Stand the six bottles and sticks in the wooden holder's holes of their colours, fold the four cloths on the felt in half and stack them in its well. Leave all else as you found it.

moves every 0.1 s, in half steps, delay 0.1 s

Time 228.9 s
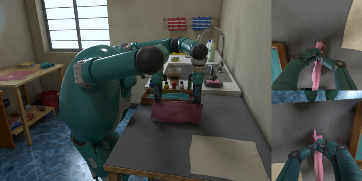C520 R524600496500600500526500597000t500498643i512509644m488506646e510534423 L569600485500600500474500403000t500505643i512498647m488492643e560543559

R509524520e516504522 L509524520
R507526521e517510519 L509526520
R508524523e517514519 L510526522e505506521
R510524522 L510524522
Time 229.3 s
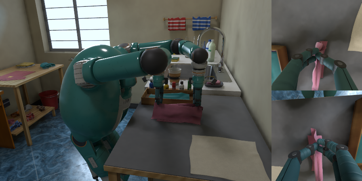C520 R526606500500600500526500597000t500498643i512509644m488506646e514537428 L571606490500600500475500403000t500505643i512498647m488492643e561546564

R508522523 L510520522
R507526521 L508526523
R507524521 L507524521
R508522523 L507522521
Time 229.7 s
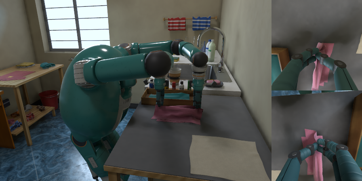C520 R528611505500600500526500597000t500498643i512509644m488506646e517540433 L573611495501600500475500403000t500505643i512498647m488492643e562548568

R505522521 L507522521
R505522521 L507522521
R506520519 L507520521
R505518520 L507518521
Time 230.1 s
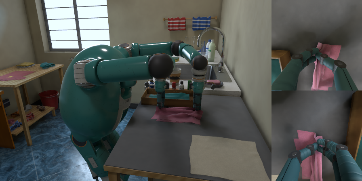C520 R529616510500600500526500597000t500498643i512509644m488506646e520543438 L574616499501600500475500403000t500505643i512498647m488492643e563550573

R505516520 L506516519
R506514519 L506514519
R506510519 L506512519
R505510520 L506510519
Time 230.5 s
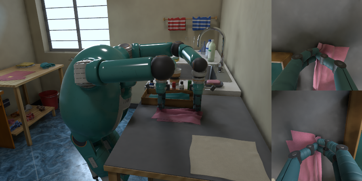C520 R531619514500600500526500597000t500498643i512509644m488506646e522546442 L576619504501600500475500403000t500505643i512498647m488492643e563552577

R504508518 L506508517
R505506515 L505506513
R505506513 L504506511
R503506509 L504504511
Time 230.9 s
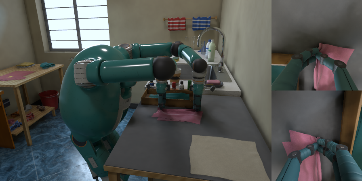C520 R532620518500600500526500597000t500498643i512509644m488506646e523547445 L577620507501600500475500403000t500505643i512498647m488492643e563553580

hold
hold
hold
R501498502m500485493 L501500502
R502498506t500509495i500494498m500490495 L501500504t500490494i500512493m500503499
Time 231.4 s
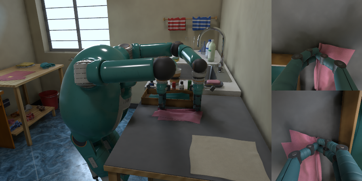C520 R532621518500600500526500597000t500498643i512509644m488506646e524547446 L577621508501600500475500403000t500505643i512498647m488492643e563553581

R503498508t500495500i500502501m500502499 L502498506t500503500i500497498m500497502
R502496506t500489502i500503502m500507500 L502496506t500508502i500491499m500496503
R503492508t500484503i500509503m500512501 L503492508t500515503i500484500m500491504
R503490508t500488503i500505502m500509501 L503490508t500509502i500489501m500495502
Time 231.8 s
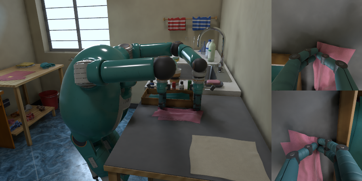C520 R532620520500600500526500597006t500488644i512512646m488511646e524547447 L578620509501600500475500403005t500512645i512491646m488488646e563552582

R503488508t500491501i500506501m500508501 L503488508t500508501i500490501m500493501
R502486506t500496500i500504500 L502486506t500503500i500496500m500497500
R501480502t500496500i500505500m500504500e499482503 L501480504t500505500i500495500m500495500
R499476498t500497500i500504500m500503500 L499476498
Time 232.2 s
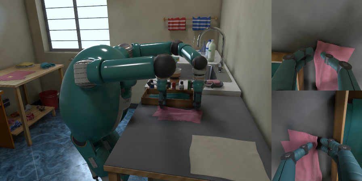C520 R533616521500600500526500597022t500480646i512519647m488519647e524544448 L578616510501600500475500403020t500519646i512482647m488482647e563550583

R496472493t500497500i500504500m500504500 L497472492t500504500i500496500m500495500
R493470486t500497500i500504500m500504500 L497470484t500503500i500497500
R490470478t500497500i500504500m500504500 L496470476t500504500i500496500m500496500
R487472468t500496500m500503500 L495470466m500497500
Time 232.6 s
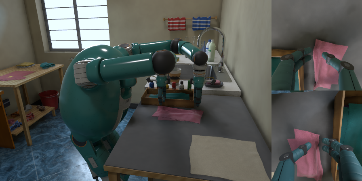C520 R531610518500600500526500597030t500476646i512523647m488523647e522540445 L577610507501600500475500403029t500524646i512477647m488477647e563548581

R482476460i500503500m500503500 L493476456t500504500i500496500m500496500
R477482453 L489484449
R477490451t500499500 L488490447
R477494453t500499500 L490494446
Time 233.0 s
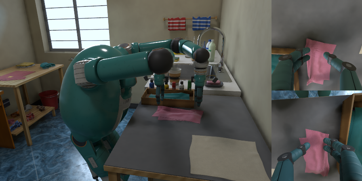C520 R527606508500600500526500597036t500473646i512526647m488526647e518538435 L575606497500600500475500403037t500527646i512474647m488474647e562546570

R481500458 L493498454
R486504465e480494467 L493502462
R489504474 L495506474
R492504484 L498504482
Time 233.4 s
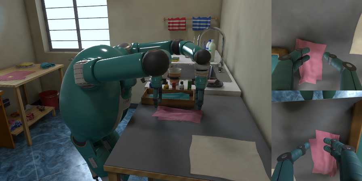C520 R523606500500600500526500597036t500472646i512526647m488526647e514537427 L574606488500600500474500403037t500528646i512474647m488473647e561546562

R496504493 L499504492
hold
hold
hold
R501508504500502500500t500501500i500499500m500499500 L500508500500502500500t500499500i500501500m500501500
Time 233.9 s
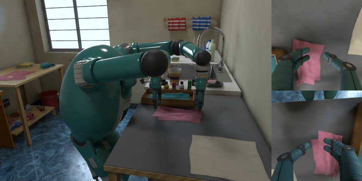C520 R523606499500600500526500597036t500472646i512526647m488526647e513537427 L574607487500600500475500403037t500528646i512474647m488473647e561547561

R501516508502504499500t500506499i500495499m500495499 L500516500502504499500t500494498i500505499m500505499
R501522515502506499500t500503500i500498500m500498500 L498524501503506501500t500497500i500503500m500503500
R502526518502508499500t500507498i500494499m500494499 L498526501502508499500t500492498i500506498m500506498
R503532520502510499500t500499500i500501500m500501500 L499530503504510499500t500501501i500499500m500500501
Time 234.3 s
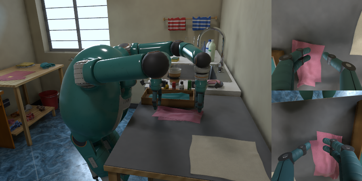C520 R523610502501600501529499596030t500476645i512523647m488523646e515540429 L573611487500600501471501404030t500524645i512477646m488477646e561549560

R501534521502512499500i500501500m500501500 L499532503504510499500i500499500m500499500
R500532519502510499500 L499532503504508499500
R501528516502510499500 L498530501504508499500m500499500
R503524514502508499500 L498524501502508499500
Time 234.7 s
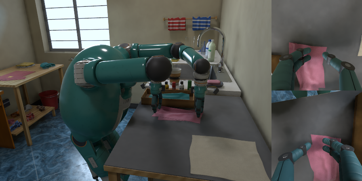C520 R523617506501600502537498593031t500475645i512523646m488523646e518545432 L573617488502600504465504407031t500525646i512477646m488477646e560552559

R502518512502506499500 L500518500502506499500
R500512506 L501512502
R499508503 L500508500
R498508501 L500508500
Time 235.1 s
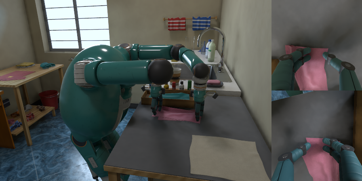C520 R524621508501600503540497591031t500475645i512524646m488524646e519547434 L573621488502600505461505408031t500525646i512477646m488476646e560554558

R500508500 L500508500
R500508500 L500508500
R500506500 L500506500
hold
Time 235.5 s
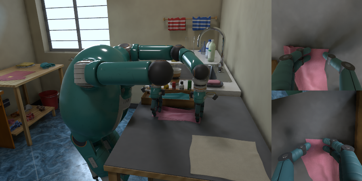C520 R523622508501600503540497591031t500475645i512524646m488524646e519548434 L573623488502600505461506408031t500525646i512477646m488476646e560555558

hold
L500502500
R502504499500500500500t500503501i500496500m500497500 L500504500t500495500i500503500m500504500
Rm500496500 L501504502i500504500m500505500
R503504501t500504500i500495500 L502504506t500495500
R503506503t500505500i500495500m500496500 L504504507t500494499i500504500m500505500
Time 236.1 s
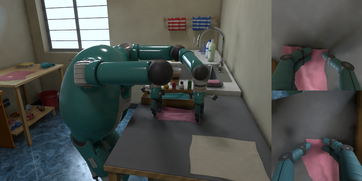C520 R523622508501600502540497591027t500476646i512521646m488521646e519548434 L573623488502600505461505408026t500523646i512479646m488479647e560555558

R504506505t500501500i500495500m500496500 L505504509t500499499i500504500m500505500
R504506505i500495500m500496500 L505504509i500504500m500505500
R504506507i500495500m500496500 L505504509i500504501m500505500
Rt500501499i500495500m500496500 L505504509i500504500m500505500
